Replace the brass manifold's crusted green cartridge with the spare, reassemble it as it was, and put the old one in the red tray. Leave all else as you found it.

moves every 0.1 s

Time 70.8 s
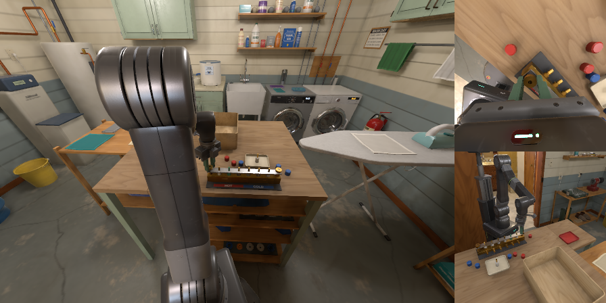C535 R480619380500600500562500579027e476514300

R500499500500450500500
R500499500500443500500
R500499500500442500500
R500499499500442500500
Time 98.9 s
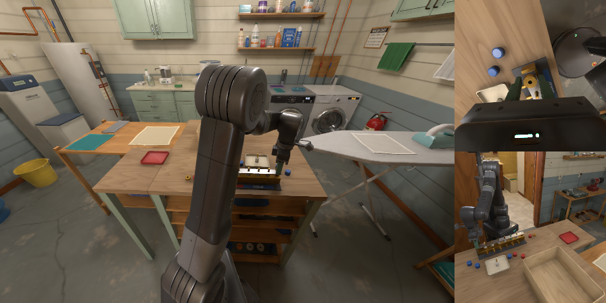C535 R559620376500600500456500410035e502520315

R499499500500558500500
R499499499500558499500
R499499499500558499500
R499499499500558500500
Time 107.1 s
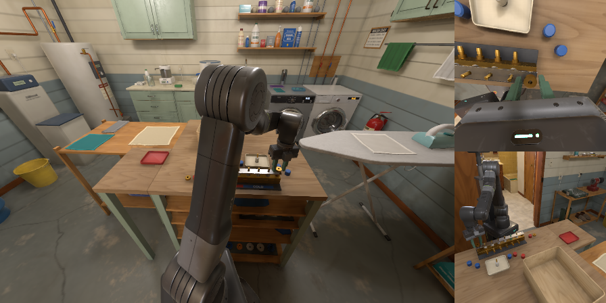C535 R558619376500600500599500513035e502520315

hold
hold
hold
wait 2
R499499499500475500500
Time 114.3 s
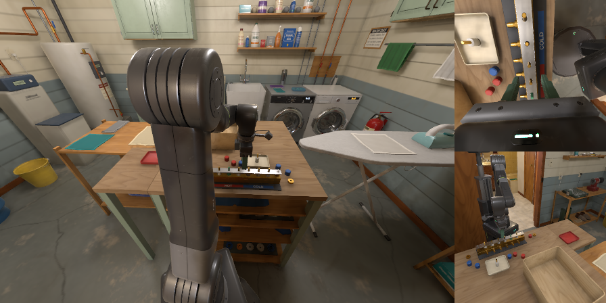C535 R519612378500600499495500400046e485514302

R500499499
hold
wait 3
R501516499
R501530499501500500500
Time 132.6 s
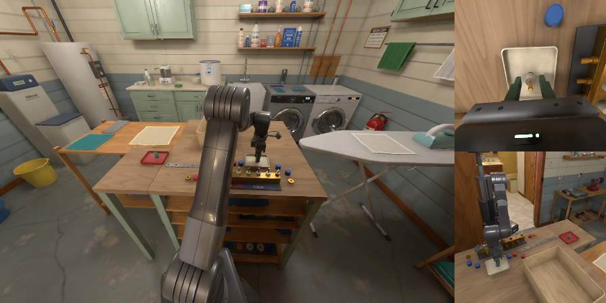C535 R542633413500600500495500400037e500533341

R500500498
R500499499500500500463
hold
hold
hold
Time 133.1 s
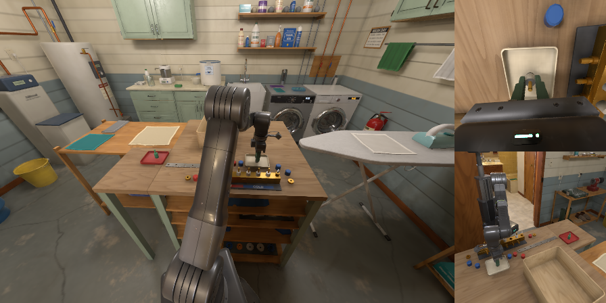C535 R542633414500600500495500400019e500534341

hold
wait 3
R499478498
R499456498
R496448496
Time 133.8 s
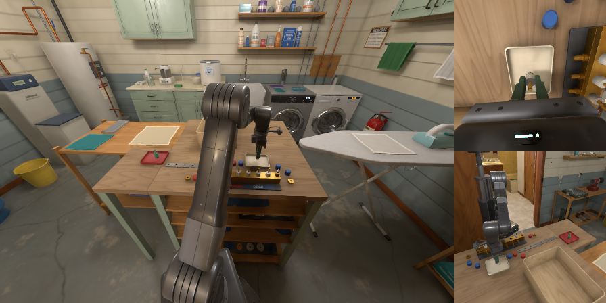C535 R542624413500600500495500400019e499531338

R491454492
R480468482
R469482472
R463492467
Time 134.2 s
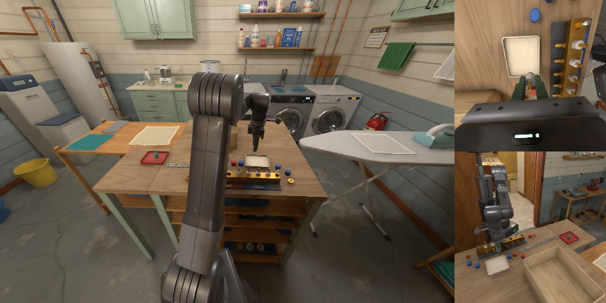C535 R535610408500600500495500400019e493523327

R462498466
R462500466
R462499466
R462499466
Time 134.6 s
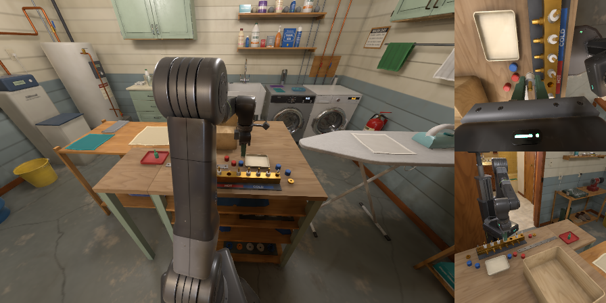C535 R517609391500600500495500400019e485516311

R463502467
R468514472
R476525479
R487524488
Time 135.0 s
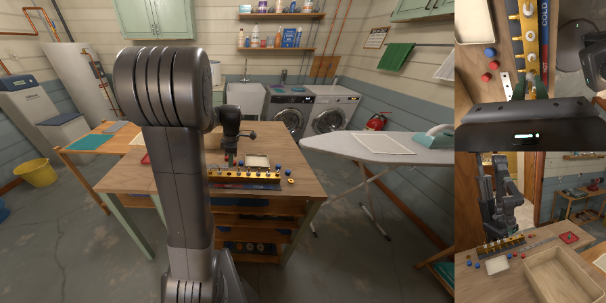C535 R503615380500600500495500400019e481514301

R496515496
R499507499
hold
hold
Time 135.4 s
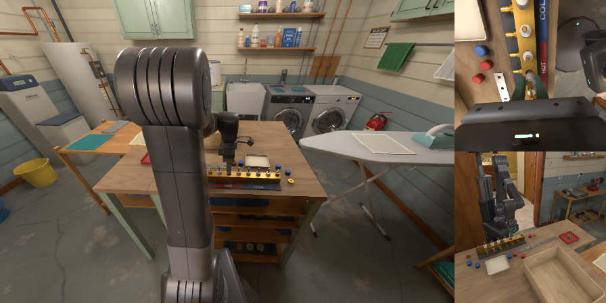C535 R502619378500600500495500400019e481514301

hold
R500500500
hold
R500504500
R500509500
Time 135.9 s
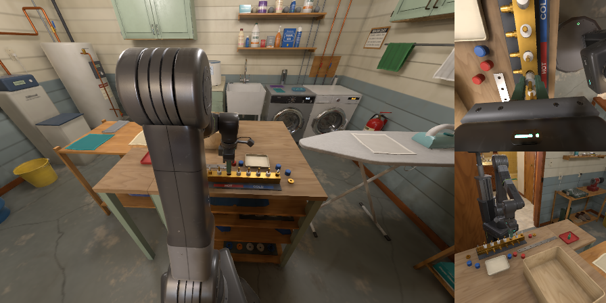C535 R502621379500600500495500400019e481514302

R500511499
R500510499
R500509499
R500508500
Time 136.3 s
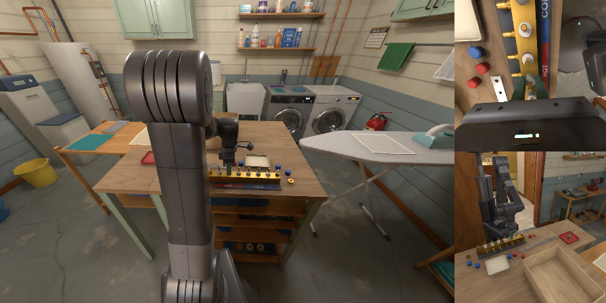C535 R502625379500600500495500400019e481514305

R500504500
R499501499
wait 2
R500501499500500500518
hold
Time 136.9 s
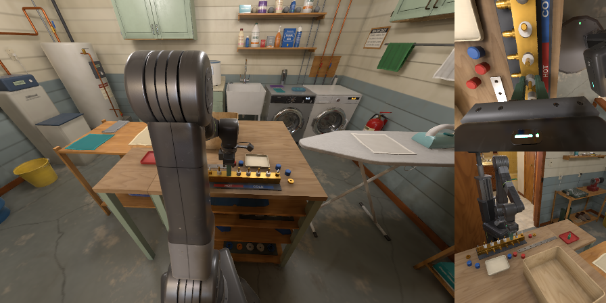C535 R502626379500600500495500400019e481515305

hold
hold
hold
hold
R499487500
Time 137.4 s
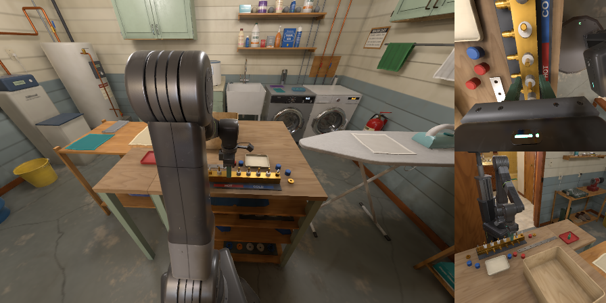C535 R502626379500600500495500400037e481515306

R499464500
R490458505500500500509
R474471515
R461486524
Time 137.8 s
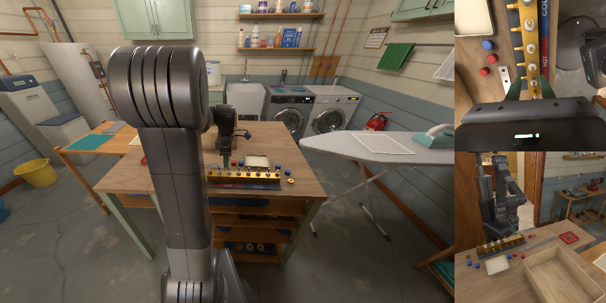C535 R499613381500600500495500400037e480513301

R455495527
R453499528
R453500528
R454501528
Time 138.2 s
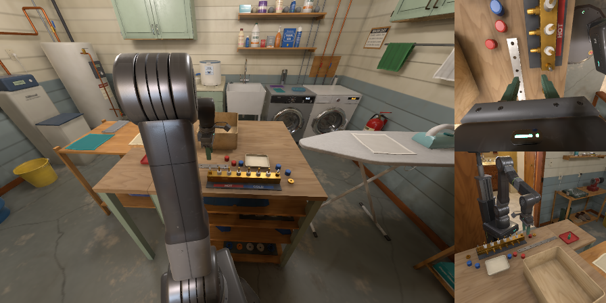C535 R479611393500600500495500400046e475516309

R455502528
R461513523
R473531516
R485539509
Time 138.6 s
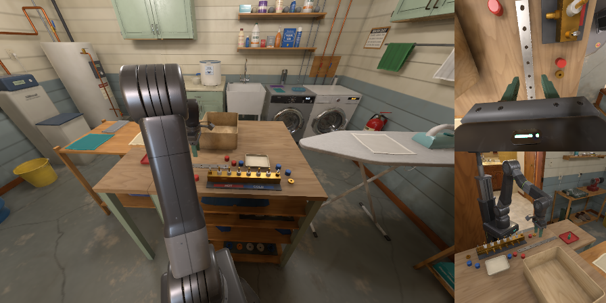C535 R461616404500600500495500400046e468521321

R495534502
R500522499
hold
R501501499
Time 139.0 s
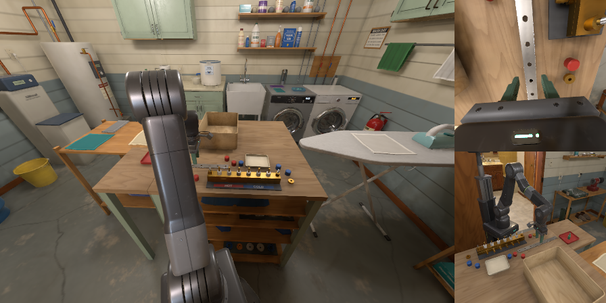C535 R459628406500600500495500400046e466523326

hold
hold
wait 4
R501515499500501500500
R500529499
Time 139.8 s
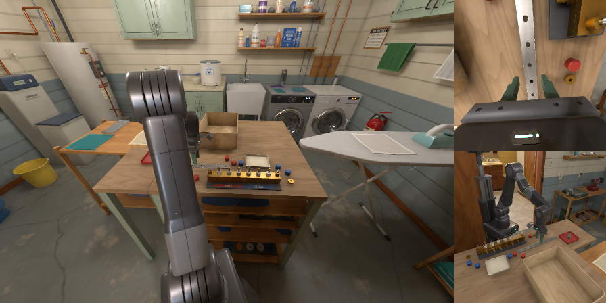C535 R459631406500600500495500400046e465524327

R500525499
R500513499
hold
hold
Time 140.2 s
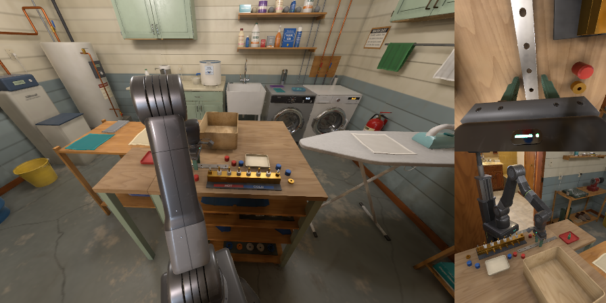C535 R459639406500600500494500400046e464526331

R500499499500500500460
R500500499500500500460
R500500500500500500460
R500499500500500500460
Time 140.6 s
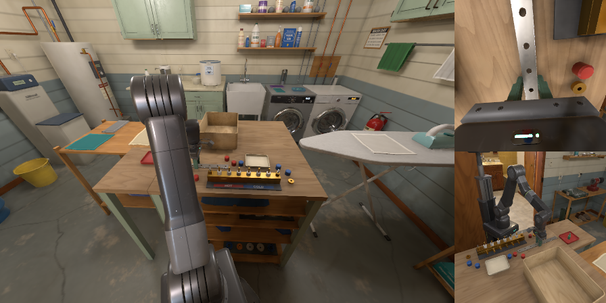C535 R459639406500600500494500400030e464526331

R500499499500500500490
R500499499500500500490
R500499499500500500490
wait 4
R500477499
R500455499
R501445498
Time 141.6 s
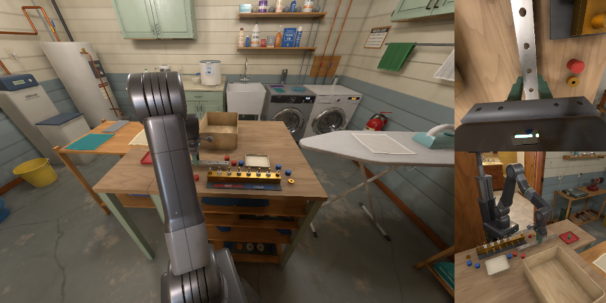C535 R459629406500600500494500400030e466523326

R504449497
R517460492
R531473486
R540486481
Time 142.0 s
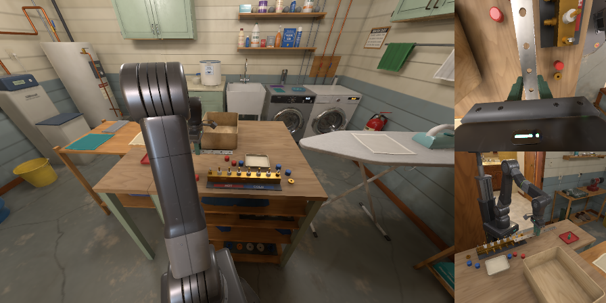C535 R466612402500600500494500400030e471519317

R543494479
R544498479
R545499478
R545499478
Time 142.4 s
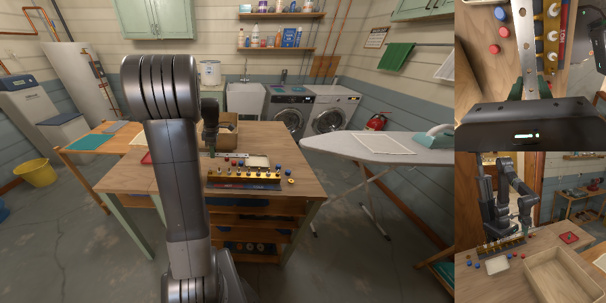C535 R486611393500600500494500400030e477516309

R545498479
R544498479
R544498478
R544499478
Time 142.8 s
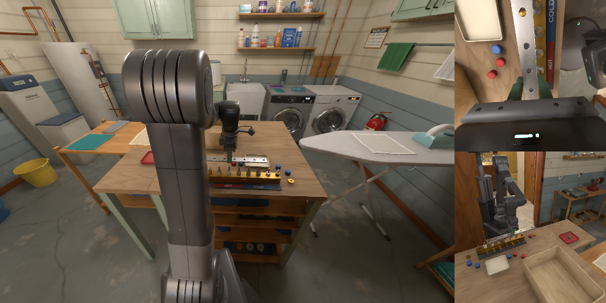C535 R505611384499600500494500400030e482514303

R542501480
R530504486
R517507492
R506505496
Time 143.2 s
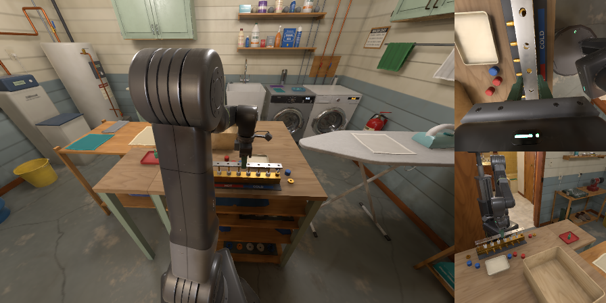C535 R519614378500600500494500400030e485514302

hold
hold
hold
R500498500
hold
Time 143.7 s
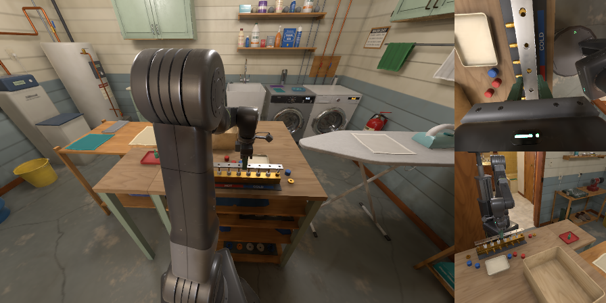C535 R519614378500600500494500400030e485514302

R500500499
R499503499501500500500
R499506500
R499507500
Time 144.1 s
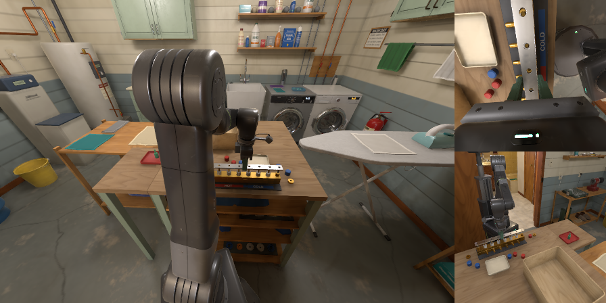C535 R519616378500600500494500400030e485514303

R500508499
R500509499
R499509499
R499508499
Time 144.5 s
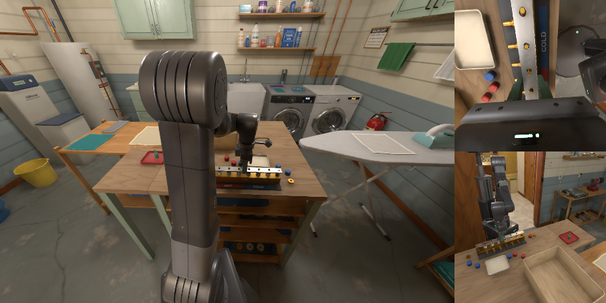C535 R520620378500600500494500400030e486515306

R499505499
R500501499
hold
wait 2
R499500500500500500516
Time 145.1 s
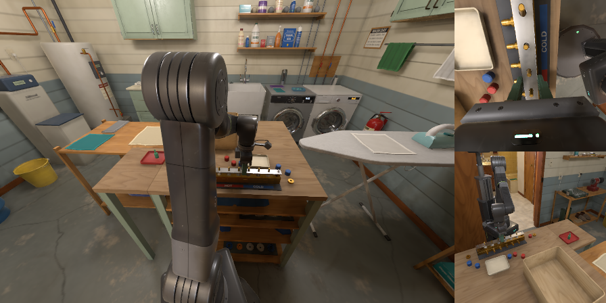C535 R520623378500600500494500400030e486515306

hold
hold
hold
hold
hold
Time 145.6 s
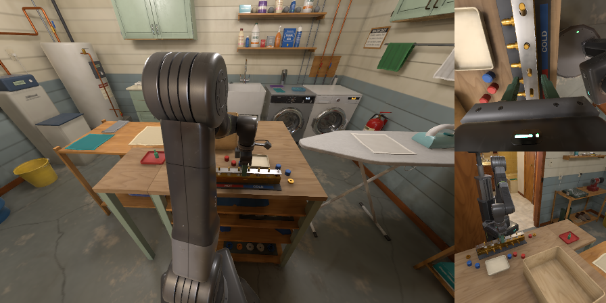C535 R519623378500600500494500400046e486515307

R500490499
R500473499
R489468499500500500493
R470477500
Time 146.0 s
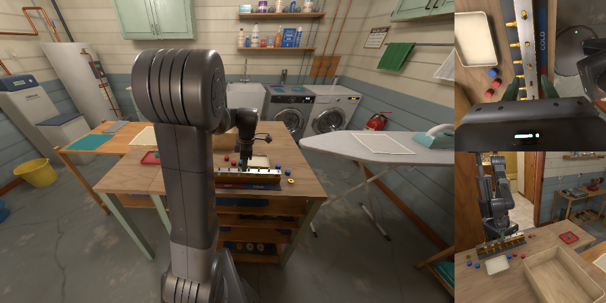C535 R518614378500600500494500400046e484514302

R455488501
R449496502
R449500502
R449500502
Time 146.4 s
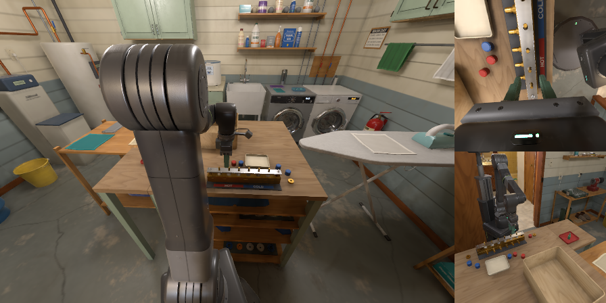C535 R497611379500600500494500400039e480513297

R449500502
R449500502
R448500502
R448500502
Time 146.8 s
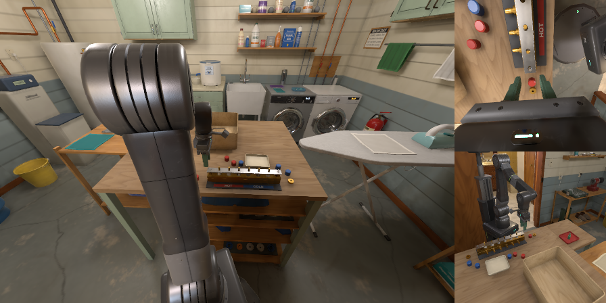C535 R474611380500600500494500400039e476513296

R450503502
R452508502
R461520502
R478536501
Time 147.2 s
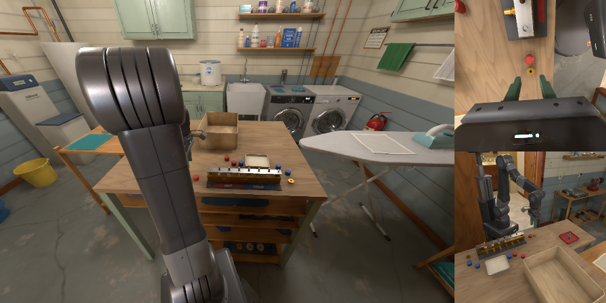C535 R454615381500600500494500400039e471514301

R492542500
R498536500
R500522500
R501509499
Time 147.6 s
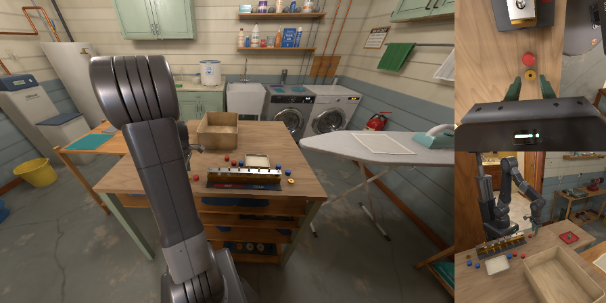C535 R452631381500600500494500400039e467516309

hold
hold
hold
R500509500
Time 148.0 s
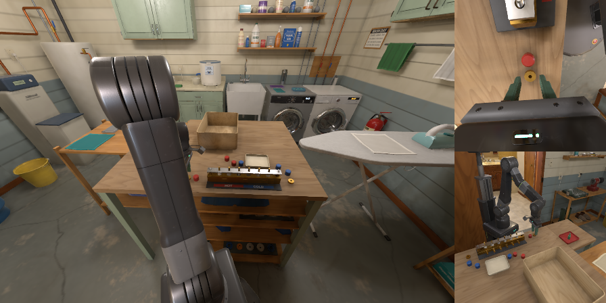C535 R452631381500600500494500400039e467516309

R500517500500499500500
R500516500
R500510499
R500505499
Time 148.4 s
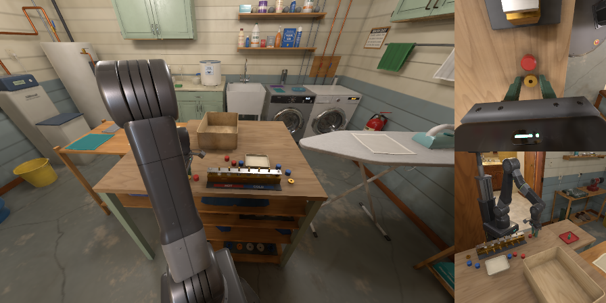C535 R452638381500600500495500400039e465518313

hold
hold
R501499499500500500461
hold
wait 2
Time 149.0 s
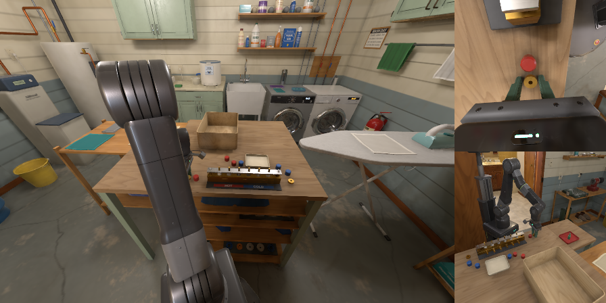C535 R452638381500600500495500400027e465518313

hold
hold
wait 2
R500478499
R500456499500497500500
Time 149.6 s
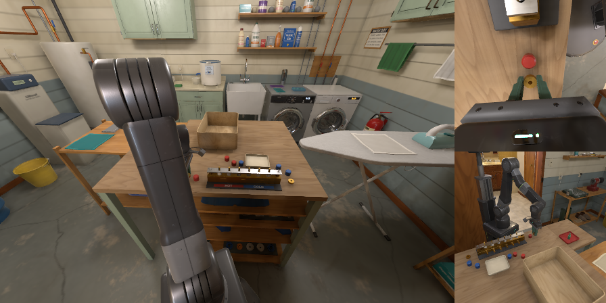C535 R452632381500600500496500400027e466517311

R503447499500479500500
R510450499500459500500
R527465498500451500500
R543482497500450499500
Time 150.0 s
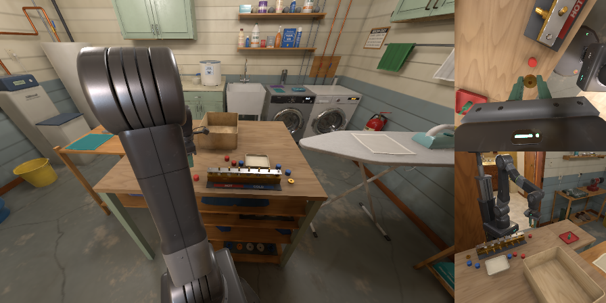C535 R460614381500600500553500416027e472514300

R551493498500449499500
R551499498500449500500
R538504497500449500500
R521506498500453499500
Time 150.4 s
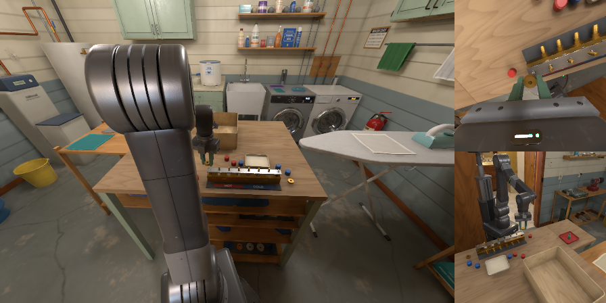C535 R479614380500600500597500477027e476513297

R508504499500471499500
R502501500500490500500
hold
hold
R499505499
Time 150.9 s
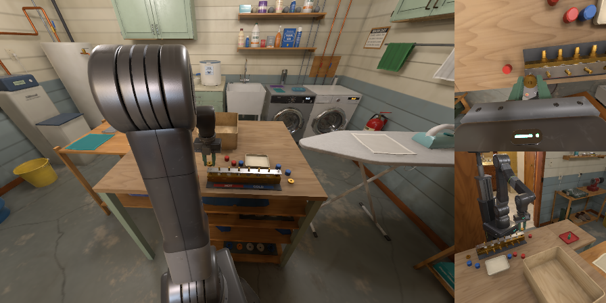C535 R480614380500600500600500494027e477513298

R499510499
R500512499
R500511499
hold
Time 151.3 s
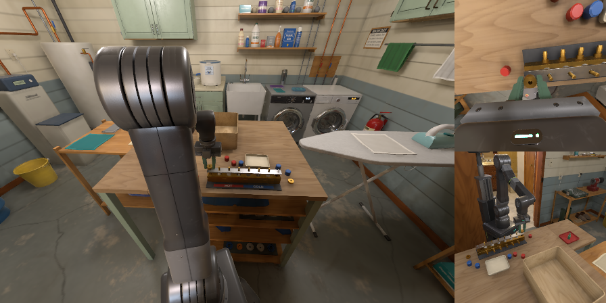C535 R480619380500600500600500494027e476514300

R500501500
hold
hold
R499501500500525500500
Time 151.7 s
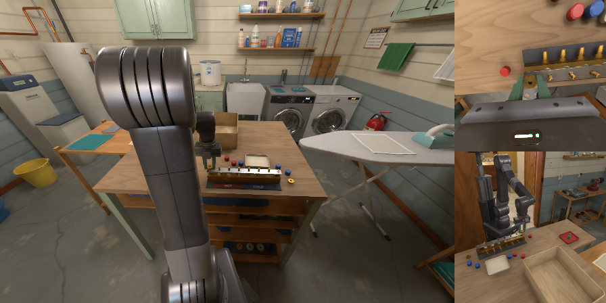C535 R480619380500600500599500488027e476514301

R499501500500550500500
R499501500501558500500
R499501500501559500500
R499501500500559500500
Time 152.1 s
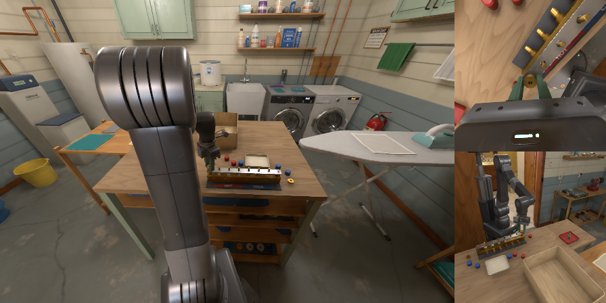C535 R480619380500600500555500416027e476514300

R499501500500559500500
R499501500500559500500
R499501500500559500500
R499501500500559500500
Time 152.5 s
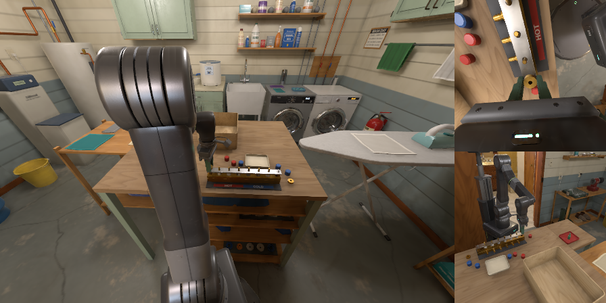C535 R480619380500600500469500405027e476514301

R499501500500559500500
R499501500501559500500
R499501500501559500500
R499501500500559500500
